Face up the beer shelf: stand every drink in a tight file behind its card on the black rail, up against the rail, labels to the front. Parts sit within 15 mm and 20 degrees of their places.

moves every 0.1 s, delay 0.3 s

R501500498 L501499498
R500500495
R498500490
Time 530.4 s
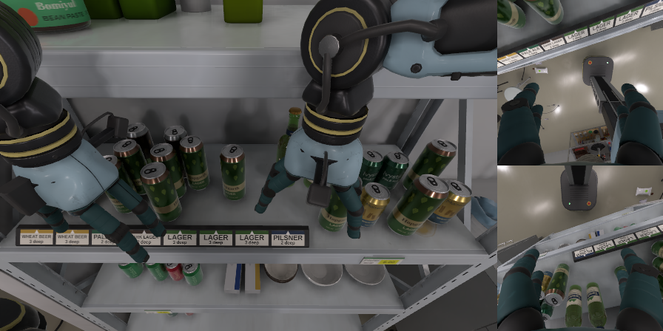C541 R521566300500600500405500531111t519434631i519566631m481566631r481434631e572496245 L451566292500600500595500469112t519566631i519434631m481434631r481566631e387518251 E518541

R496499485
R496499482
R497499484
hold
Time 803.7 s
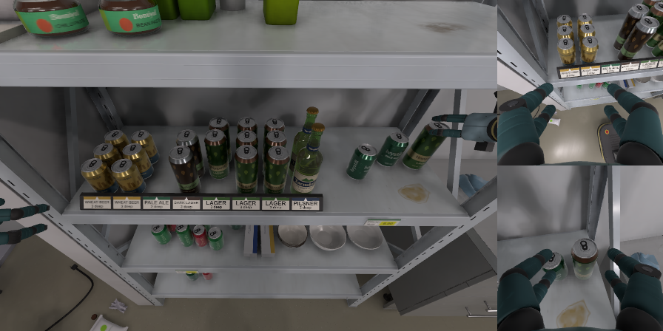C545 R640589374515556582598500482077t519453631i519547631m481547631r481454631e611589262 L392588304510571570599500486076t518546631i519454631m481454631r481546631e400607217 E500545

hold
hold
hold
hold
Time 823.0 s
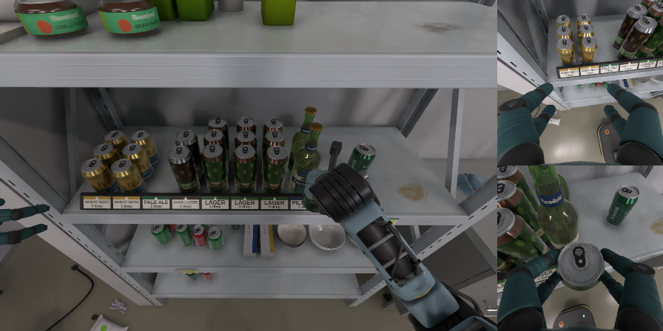C545 R543604337519572567596499473052t519466630i519535631m481536631r481465631e582611264 L392588304510571570599500486076t518546631i519454631m481454631r481546631e400608218 E500545

Ri501474494m501474494r501525494
Ri501474494m501474494r501525494
R502499498i501474494m501474494r501525494
Ri502474494m502474494r502525494
Ri502474494m502474494r502525494
Ri502474494m502474494r502525494
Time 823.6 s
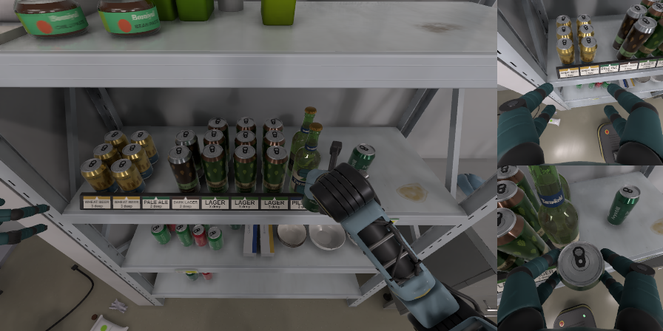C545 R543604337519572567596500474052t518466630i519535631m481536631r481466631e582611264 L392588304510571570599500486076t518546631i519454631m481454631r481546631e400608218 E500545

Ri502474494m502474494r502525494
Ri502474494m502474494r502525494
Ri502474494m502474494r502525494
Ri502474494m502474494r502525494 B500502500
Ri502474494m502474494r502525494 B500510500
Ri502474494m502474494r502525494 B500520500
Ri502474494m502474494r502525494 B500531500
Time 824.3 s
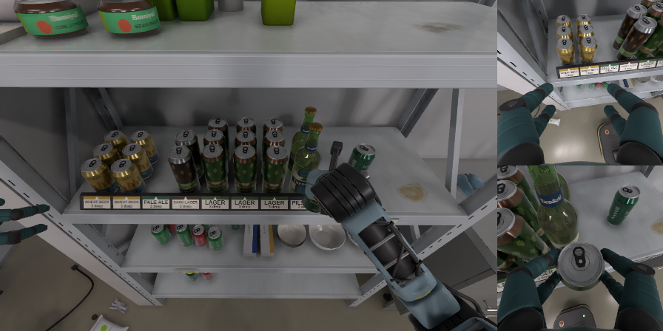C545 R543604337519572567596500474052t518466630i519535631m481536631r481466631e582611264 L392588304510571570599500486076t518546631i519454631m481454631r481546631e400608218 E500545

Ri502474494m502474494r502525494 B500540500
Ri502474494m502474494r502525494 B500547500
Ri502474494m502474494r502525494 B500552501
Ri502474494m502474494r502525494 B500556501
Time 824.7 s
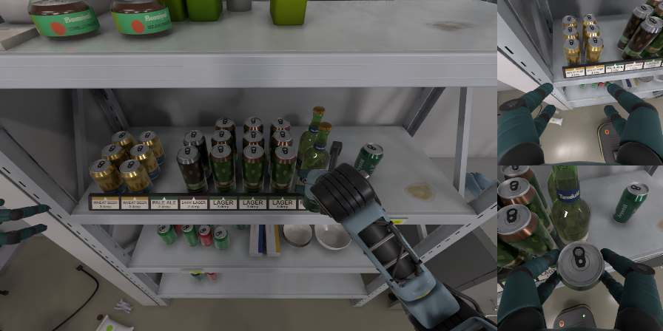C545 R543605337518572567596500474052t518466630i519535631m481536631r481466631e582611264 L391588304510571570599500486076t518546631i519454631m481454631r481546631e399608218 E500545

Ri502474494m502474494r502525494 B500557500
Ri502474494m502474494r502525494 B500556500
Ri502474494m502474494r502525494 B500553500
Ri502474494m502474494r502525494 B500548500
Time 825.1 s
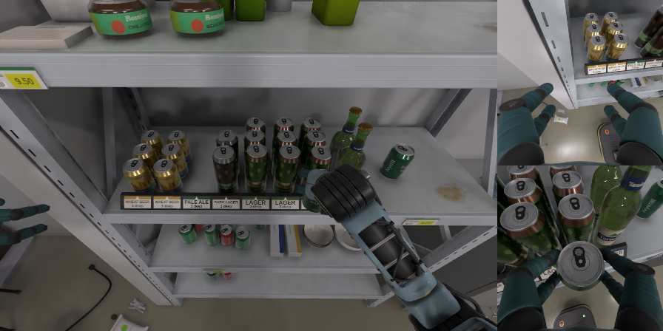C545 R543604337519572567596500474052t518466630i519535631m481536631r481466631e586611264 L392588304510571570599500486076t518546631i519454631m481454631r481546631e403608218 E500545

Ri502474494m502474494r502525494 B500540500
Ri502474494m502474494r502525494 B500532500
Ri502474494m502474494r502525494 B500522500
Ri502474494m502474494r502525494 B500511500
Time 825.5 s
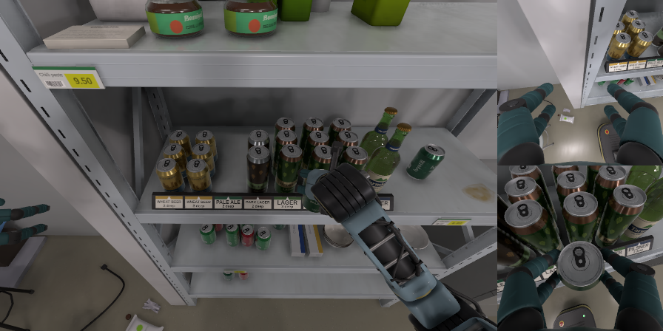C545 R544604337519572567596499474052t518466630i519535631m481536631r481466631e586611264 L392589304510571570599500486076t518546631i519454631m481454631r481546631e403608218 E500545

Ri502474494m502474494r502525494
Ri502474494m502474494r502525494
Ri502474494m502474494r502525494
Ri502474494m502474494r502525494
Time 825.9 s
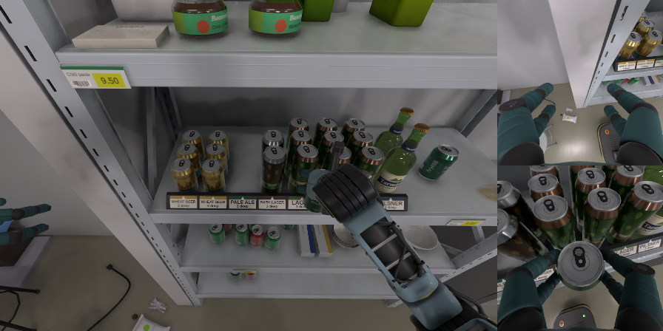C545 R545604337519572567596500474052t518466630i519535631m481536631r481466631e585611263 L393589304510571570599500486076t518546631i519454631m481454631r481546631e401608218 E500545

Ri502474494m502474494r502525494
Ri502474494m502474494r502525494
Ri502474494m502474494r502525494
Ri502474494m502474494r502525494
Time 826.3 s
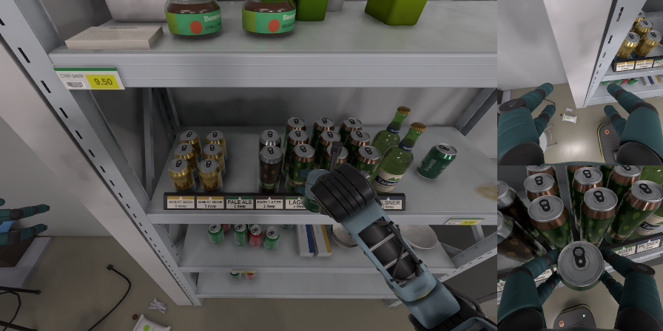C545 R543605336519572567596500474052t518466630i519535631m481536631r481466631e582611264 L392588304510571570599500486076t518546631i519454631m481454631r481546631e399608218 E500545

Ri502474494m502474494r502525494
Ri502474494m502474494r502525494
Ri502474494m502474494r502525494
Ri502474494m502474494r502525494
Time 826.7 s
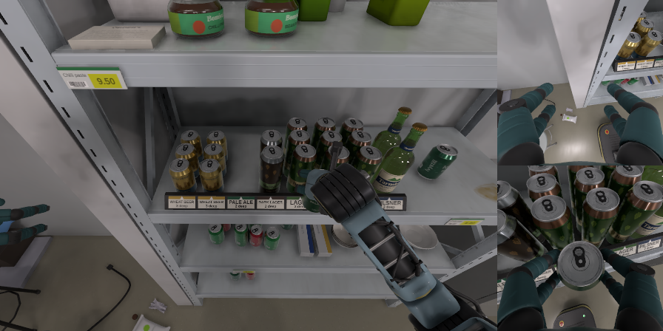C545 R543604337519572567596500474052t518466630i519535631m481536631r481466631e583611264 L392588304510571570599500486076t518546631i519454631m481454631r481546631e400608218 E500545

Ri502474494m502474494r502525494
R496500498500498500500i502474494m502474494r502525494
R488502498500496500500i502474494m502474494r502525494
R478503498500493500500i502474494m502474494r502525494
